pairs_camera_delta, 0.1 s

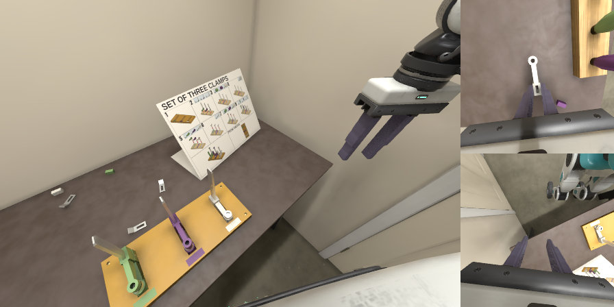R 301 -2 378, 0 69 72, -100 5 -6, 50. L -545 409 268, 0 70 71, 72 49 -49, 20. Base. Camera 1338, 0 -70 -72

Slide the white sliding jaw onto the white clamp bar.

L: position x=+1 y=-8 z=-8 rotation rx=+0.0 ry=+0.1 rz=+0.0 grip=-19 | base forward=+0 left=+0 turn_left=+0.0
